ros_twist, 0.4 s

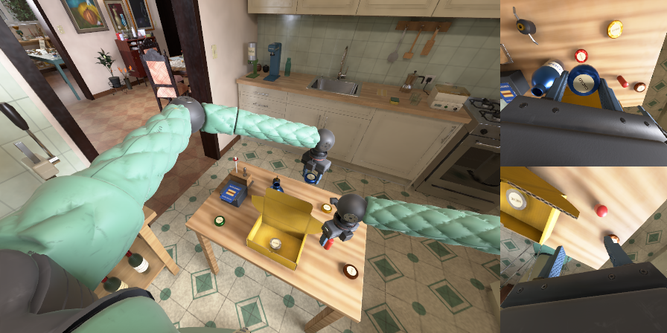R 563 -169 936, 0 1 -100, 57 -82 -1, 73. L 794 -54 1016, 1 0 -100, -49 -87 0, 55. Base. Camera 146 23 1623, 70 24 -67, 31 -95 -1

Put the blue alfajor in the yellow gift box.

right_twist: {linear: {x: 0.212, y: -0.114, z: -0.010}, angular: {x: -0.01, y: 0.00, z: 0.01}}
right_gripper: {position: 0.073}
left_twist: {linear: {x: -0.206, y: 0.014, z: 0.115}, angular: {x: 0.01, y: 0.02, z: -0.55}}
left_gripper: {position: 0.053}
cmd_vel: {linear: {x: 0.000, y: 0.000}, angular: {z: 0.000}}
